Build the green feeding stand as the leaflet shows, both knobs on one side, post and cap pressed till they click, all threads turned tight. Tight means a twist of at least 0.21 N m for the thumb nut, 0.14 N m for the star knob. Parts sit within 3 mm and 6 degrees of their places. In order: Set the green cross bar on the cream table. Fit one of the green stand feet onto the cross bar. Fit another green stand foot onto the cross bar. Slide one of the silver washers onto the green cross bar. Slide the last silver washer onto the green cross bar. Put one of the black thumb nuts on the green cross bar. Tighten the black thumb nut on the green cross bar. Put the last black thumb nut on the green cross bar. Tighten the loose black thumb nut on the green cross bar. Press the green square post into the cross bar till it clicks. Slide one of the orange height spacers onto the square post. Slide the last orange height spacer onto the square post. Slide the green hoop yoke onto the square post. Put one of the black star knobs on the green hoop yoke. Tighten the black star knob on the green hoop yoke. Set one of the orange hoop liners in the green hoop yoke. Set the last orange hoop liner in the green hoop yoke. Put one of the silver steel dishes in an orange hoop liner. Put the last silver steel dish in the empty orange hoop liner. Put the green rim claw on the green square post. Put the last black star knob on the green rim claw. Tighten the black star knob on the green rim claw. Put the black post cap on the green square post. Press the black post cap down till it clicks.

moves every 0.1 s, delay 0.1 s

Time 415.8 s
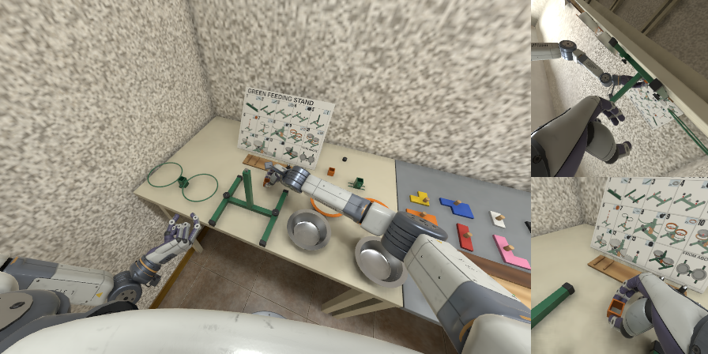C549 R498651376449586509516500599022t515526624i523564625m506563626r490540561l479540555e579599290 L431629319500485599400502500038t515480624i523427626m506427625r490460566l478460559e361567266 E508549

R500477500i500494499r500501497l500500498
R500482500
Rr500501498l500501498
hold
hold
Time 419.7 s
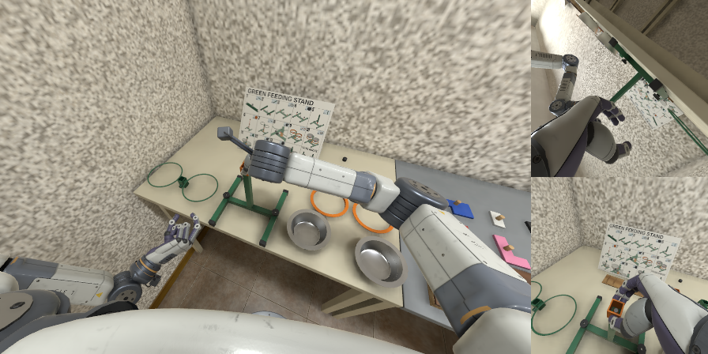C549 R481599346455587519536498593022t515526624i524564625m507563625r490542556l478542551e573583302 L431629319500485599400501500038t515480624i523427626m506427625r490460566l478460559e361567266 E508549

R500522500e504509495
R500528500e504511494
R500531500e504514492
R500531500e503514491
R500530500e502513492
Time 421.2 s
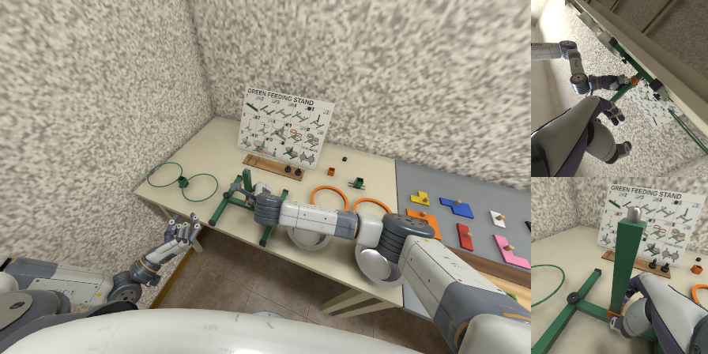C549 R481645346455587519535498593022t515526624i524563625m506562625r490543556l478542551e574602290 L431629319500485599400501500038t515480624i523427626m506427625r490460566l478460559e360567266 E508549

R499507500t501511498i499497499m500493497
Rt500504499i500499499m500498499
Rt500499500i500501500m500501500
Rt500497500i500503500m500503500
Rt500495500i500505500m500505500
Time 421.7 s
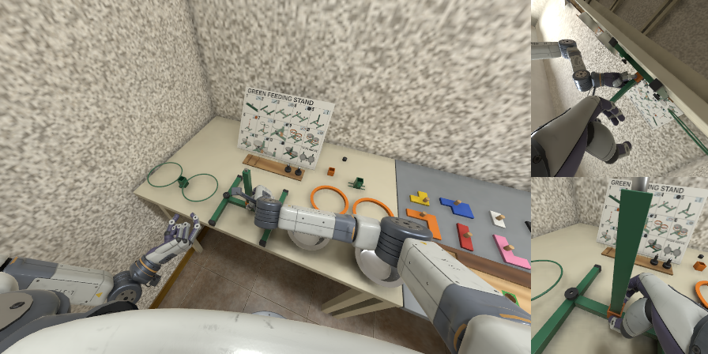C549 R481647346455587519535498593025t515524624i524565625m506564625r490543556l478542551e574602289 L431629319500485599400501500038t515480624i523427626m506427625r490460566l478460559e360567266 E508549

Rt500494500i500507500m500509500r500499504l500499504
Rt500498500m500507500r500499503l500499503
Rt500501500m500503500r500498506l501498506
R501499500t500497500i500506500m500505500r500499504l500499503
R505492498t500497500i500505500l500500503
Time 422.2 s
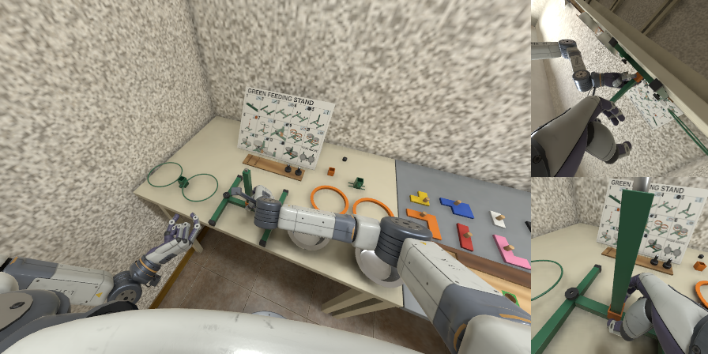C549 R481647346455587519535498593037t515520624i523572625m506573625r490541561l478540556e574602289 L431629319500485599400502500038t515480624i523427626m506427625r490460566l478460559e361567266 E508549

R509484496r500500502l500500502
R511480496r500500502
R511480496r500500502e513491502
R510480496r500500502l501500501e513490503
R509481496e511491502
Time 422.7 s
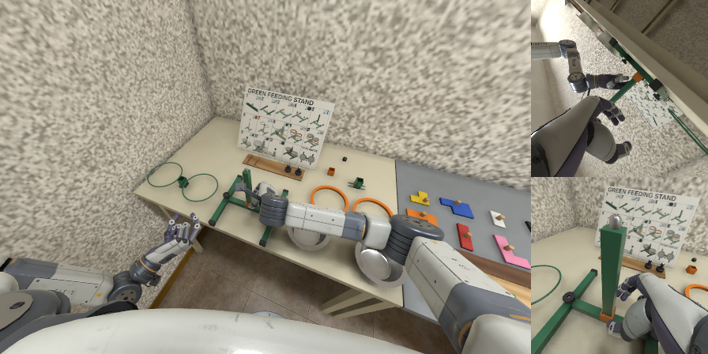C549 R486638344455587520536498593045t515517624i524577625m506577625r490541564l478539558e580599290 L431629319500485599400501500038t515480624i523427626m506427625r490460566l478460559e360567266 E508549

R505489498
R502497499
hold
R500500500
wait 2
R506495503
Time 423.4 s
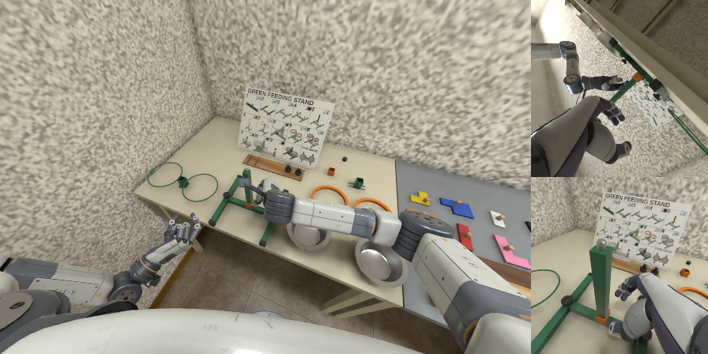C549 R488634343455587519536498593045t515517624i524577625m506577625r490541565l479539559e582597290 L431629319500485599400502500038t515480624i523427626m506427625r490460566l478460559e361567266 E508549

R514491508500499501500
R527490514
R539492520e532485493
R546494524500500501500e535482490
R548496525e533483487
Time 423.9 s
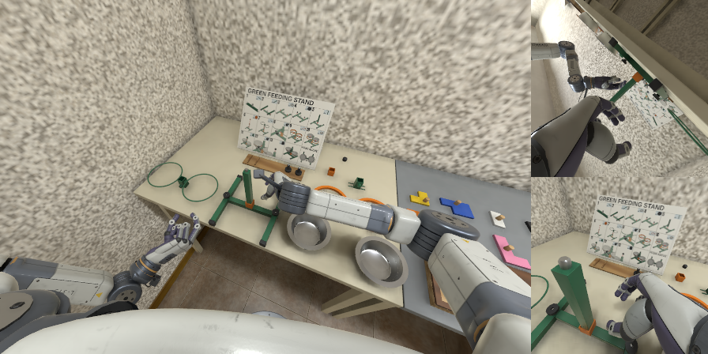C549 R501630350454587519535498594045t515517624i524577625m506577625r490541565l479539559e595591287 L431629319500485599400502500038t515480624i523427626m506427625r490460566l478460559e361566266 E508549

R549498525e530484486
R548500525e527484487
R548501526500499501500
R548502526
R548504525
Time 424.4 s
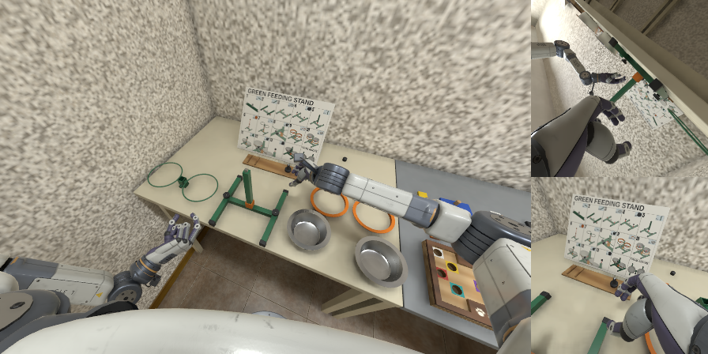C549 R528630364452586518534499594045t515517624i524577625m506577625r490541565l479539559e609583280 L431629319500485599400502500038t515480624i523427626m506427625r490460566l478460559e361567266 E508549

R548505525
R548505526500500500500e511486496
R547506526e508486499
R548508526500500500500
R546511526
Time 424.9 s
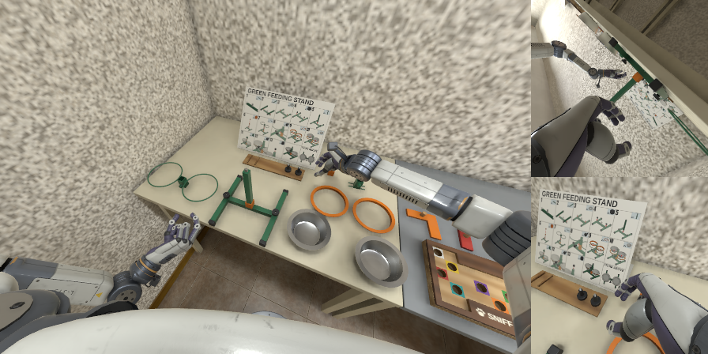C549 R554633378452586518533499594045t515517624i524577625m506577625r490541565l479539559e614576278 L431629319500485599400502500038t515480624i523427626m506427625r490460566l478460559e361567266 E508549

R545514526500500501500
R541518525
R529519519
R516519512500500500500
R506512505
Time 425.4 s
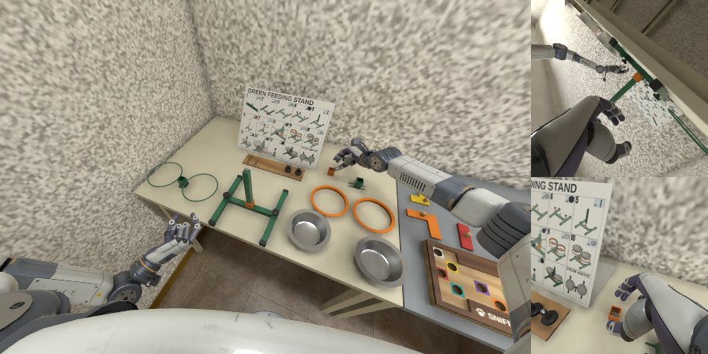C549 R574642391451585517533500594045t515517624i524577625m506577625r490541565l479539559e609578283 L431629319500485599400501500038t515480624i523427626m506427625r490460566l478460559e360567266 E508549

R501504502
hold
hold
hold
hold
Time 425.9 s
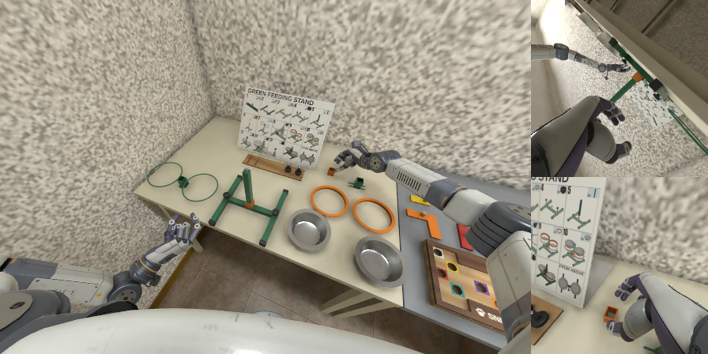C549 R575644392451585517533500594045t515517624i524577625m506577625r490541565l479539559e608578283 L431629319500485599400501500038t515480624i523427626m506427625r490460566l478460559e361567266 E508549

hold
R498508500500499500500
R496516501
R495518502500499500500
R496514502
R497513501
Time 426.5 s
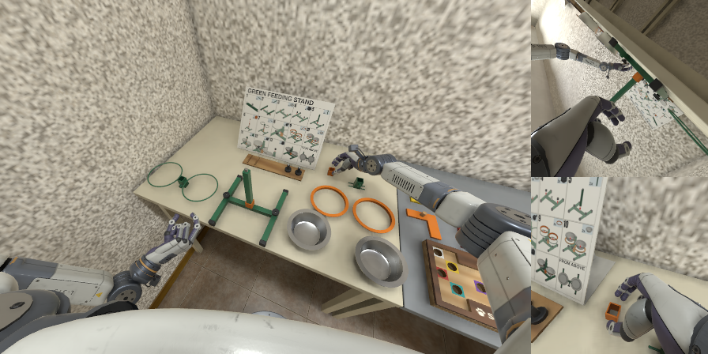C549 R573650392450585517532500595045t515517624i524577625m506577625r490541565l479539559e605582284 L431629319500485599400502500038t515480624i523427626m506427625r490460566l478460559e361567266 E508549

R497511501e494502504
R498506500e497499503
Re499500501
hold
Rt500505500i500496500m500495500
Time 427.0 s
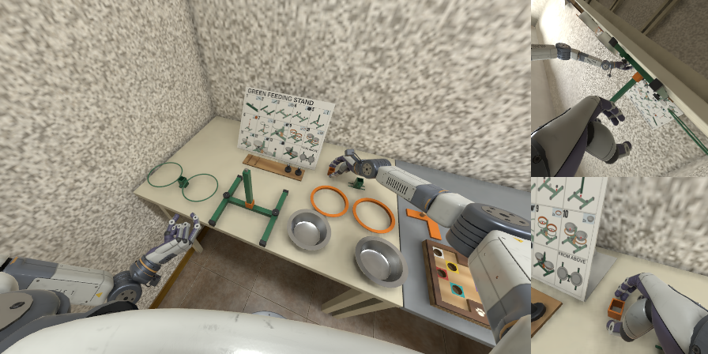C549 R572653392450585517532500595045t515517624i524577625m506577625r490541565l479539559e603583285 L431629319500485599400502500038t515480624i523427626m506427625r490460566l478460559e361567266 E508549

hold
Rt500505500i500496500m500495500
Rt500504500i500496500m500495500
Rt500504500i500496500m500495500
Rt500504500i500496500m500495500
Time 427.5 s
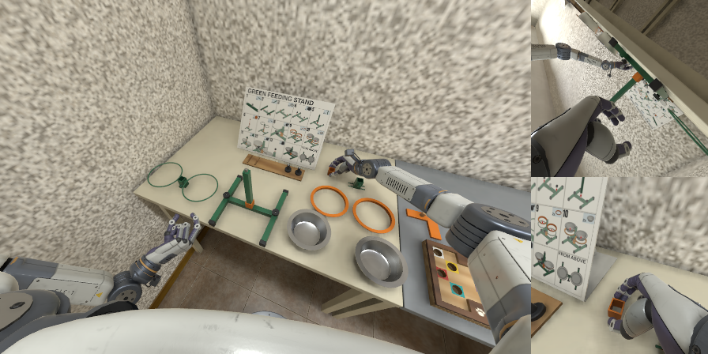C549 R572653392450585517532500595032t515523624i523571625m506569625r490541565l479539559e603583285 L431629319500485599400502500038t515480624i523427626m506427625r490460566l478460559e361567266 E508549

Rt500504500i500496500m500495500
Rt500504500i500496500m500495500
Rt499500500i500496500m500499500
Ri500496500m500500499
Rt500505499i500499500m500497499
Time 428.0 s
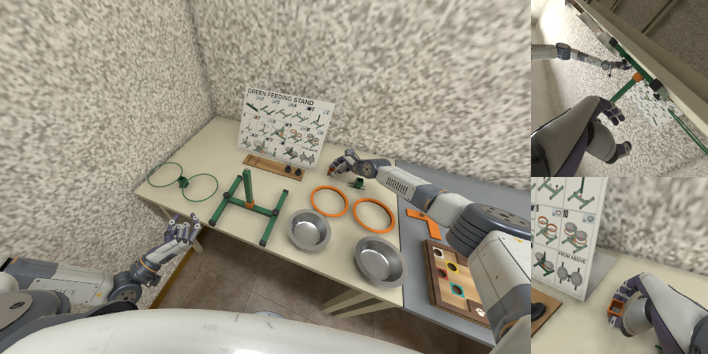C549 R572653392450585517532500595025t515525625i524565625m506565626r490541565l479539559e603583286 L431629319500485599400502500038t515480624i523427626m506427625r490460566l478460559e361567266 E508549

Rt501512497i500498499m500494498r500500499l500500499
Rt502517496i499496499m500492498r500500497l500500497
Ri499494498m499492497l501500497
Rr500500497
Ri499493498m499491497r500500497l501501498
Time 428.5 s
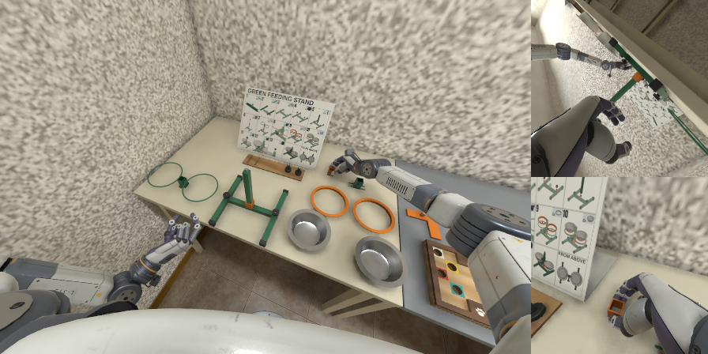C549 R572653392450585517532500595022t515528624i523565625m506565626r490541563l479539556e603583286 L431629319500485599400502500038t515480624i523427626m506427625r490460566l478460559e361567266 E508549

R500498500l500500498
R500490500r500500497l500500498
R500481500m500492497l500500498
R500477500r500501497l500501498
R501480500
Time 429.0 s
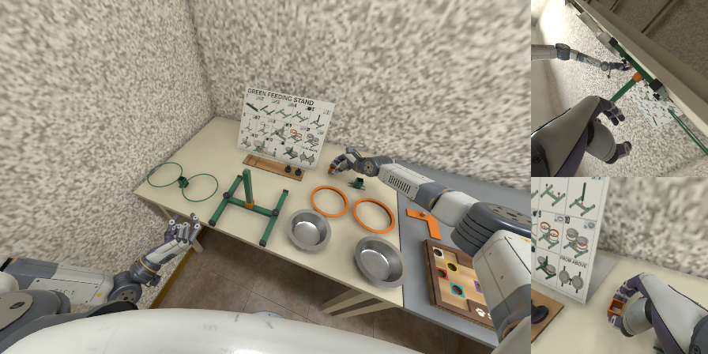C549 R572648392450585517532500595022t516528624i523565625m506564626r490540559l479540553e606580285 L431629319500485599400502500038t515480624i523427626m506427625r490460566l478460559e361567266 E508549

R500488500
R500496500t500515496r500501499l500501499
hold
hold
Rr499501499
hold
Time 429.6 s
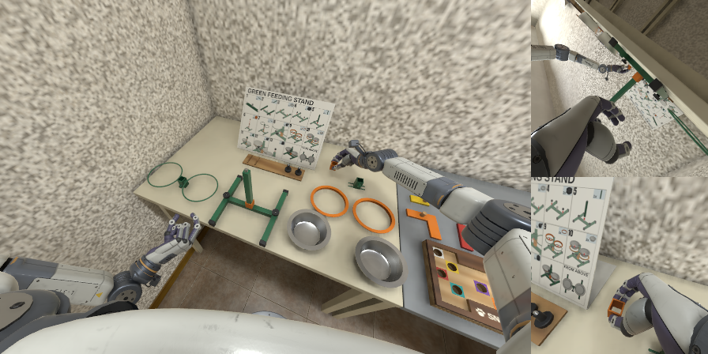C549 R572643392450585517532500595022t515528624i523565625m506564626r490542556l478542551e607578284 L431629319500485599400502500038t515480624i523427626m506427625r490460566l478460559e361567266 E508549

R499499499
R494492497
R487483493
R475474488
R466470483500501499500
R460470480e508490496
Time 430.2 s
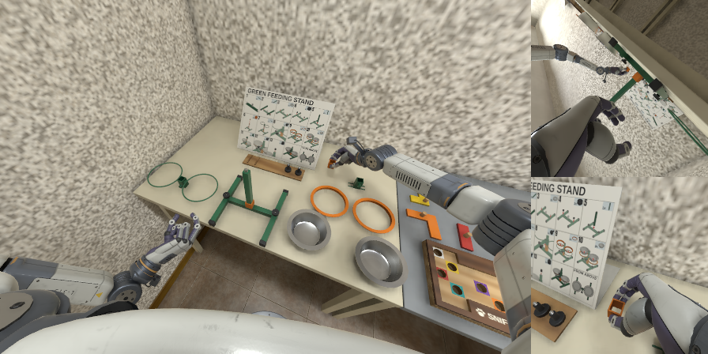C549 R564635388451585517532500595022t515528624i523565625m506564626r490543556l478542551e611574282 L431629319500485599400501500038t515480624i523427626m506427625r490460566l478460559e360567266 E508549

R460472480e505492498
R459473479e502495500
R459474479500500500500e499496503
R459475480e496496506
R458475479500500500500
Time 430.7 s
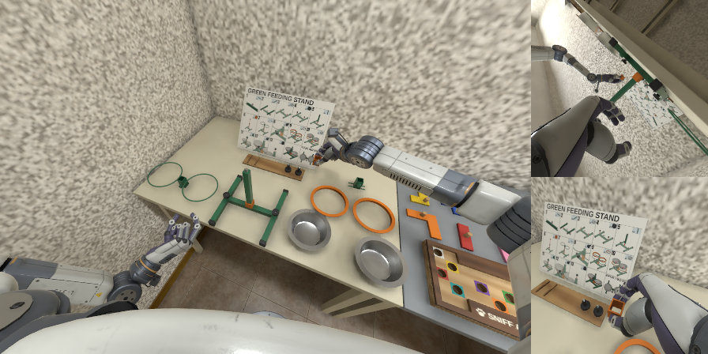C549 R542620377452586518533499594022t515528624i523565625m506564626r490543556l478542551e612571283 L431629319500485599400501500038t515480624i523427626m506427625r490460566l478460559e360567266 E508549

R457476479
R457477479500500500500
R458477479e485494516
R457477478
R457479478
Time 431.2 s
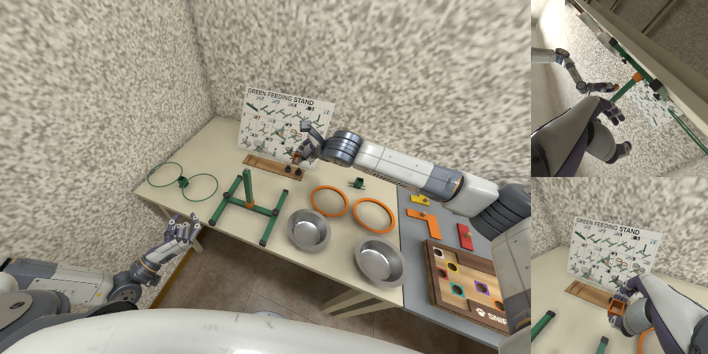C549 R519606365452586519534498594022t515528624i523565625m506564626r490543556l478542551e604569291 L431629319500485599400502500038t515480624i523427626m506427625r490460566l478460559e360567266 E508549

R457480478500500500500
R456481478
R456482478500501499500e467493522
R457484479e466491521
R461488481e468495517
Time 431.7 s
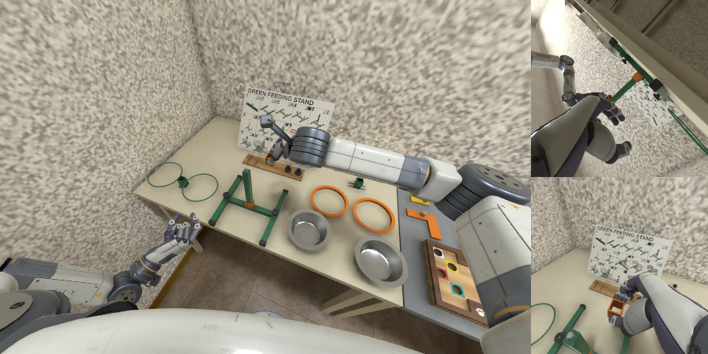C549 R495596353453586520535498594022t515528624i523565625m506564626r490543556l478542551e588567302 L431629319500485599400501500038t515480624i523427626m506427625r490460566l478460559e361567266 E508549

R467494483500500500500e471499513
R474499486e477501509
R484505492
R492508496t500514496m500491496
R496506498500500500500
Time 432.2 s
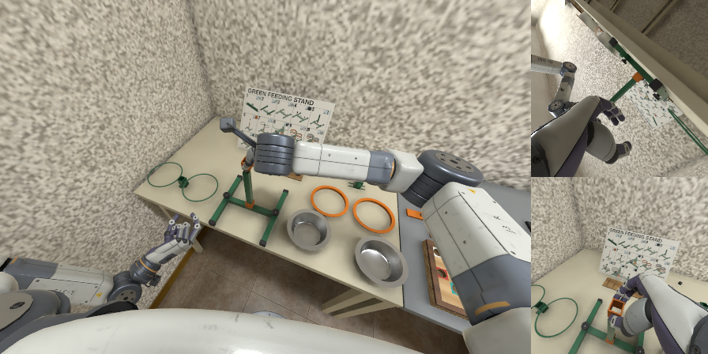C549 R481595346453586520535498594022t515528624i523565625m506564626r490543556l478542551e577568306 L431629319500485599400502500038t515480624i523427626m506427625r490460566l478460559e361567266 E508549

hold
hold
hold
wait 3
R501503500
R501506501500501500500
